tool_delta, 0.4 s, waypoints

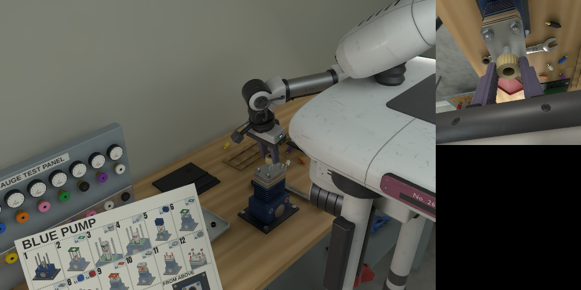R 126 716 1040, 20 97 17, -67 1 74, 30. Base. Camera 1751, -2 54 84, 100 3 0

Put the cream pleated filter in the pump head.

R501500504499501500499
